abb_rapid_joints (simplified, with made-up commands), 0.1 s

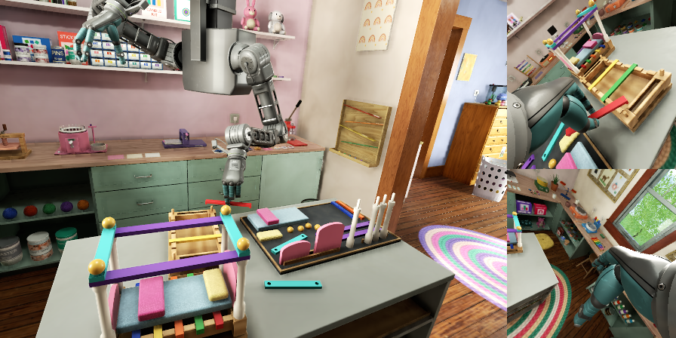R joints 112 15 -91 92 -105 86 -102, 544 49 517, 0 0 -100, 100 0 0, 96, tips 15 -12 123, 21 106 124, 4 106 125, -13 107 122. L joints -22 13 16 122 2 -70 27, 391 422 112, 0 -1 -100, -84 -55 1, 3, tips 15 -34 125, 16 -58 126, 6 -45 65, -10 -42 58. Torso joints 605. Base. Camera 1006 909 507, -79 -51 -34, -56 82 6
T_ROB_R: MoveAbsJ [112.0,15.0,-91.1,92.5,-104.7,85.7,-101.9], v10, fine, tool0;
T_ROB_R: g_MoveTo 96.0;
T_ROB_R: Set_thumb [14.9,-12.0,123.1];
T_ROB_R: Set_index [21.1,105.6,124.2];
T_ROB_R: Set_middle [3.9,106.3,125.3];
T_ROB_R: Set_ring [-12.6,106.7,121.6];
T_ROB_L: MoveAbsJ [-21.7,12.7,16.4,122.1,2.0,-70.2,27.2], v10, fine, tool0;
T_ROB_L: g_MoveTo 3.0;
T_ROB_L: Set_thumb [14.7,-33.6,124.6];
T_ROB_L: Set_index [15.7,-58.2,126.1];
T_ROB_L: Set_middle [6.3,-45.1,64.6];
T_ROB_L: Set_ring [-9.7,-41.9,57.9];
Set_torso [605.1];
Set_base [0.0,0.0,0.0];

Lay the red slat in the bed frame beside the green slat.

T_ROB_L: MoveAbsJ [-13.2,12.4,7.8,117.3,-8.6,-76.5,39.7], v400, fine, tool0;
T_ROB_L: g_MoveTo 0.0;
T_ROB_L: Set_thumb [15.8,-41.9,122.2];
T_ROB_L: Set_index [17.4,-49.4,123.2];
T_ROB_L: Set_middle [6.3,-45.0,64.4];
T_ROB_L: Set_ring [-9.6,-41.2,58.6];
Set_base [0.0,-0.1,0.0];
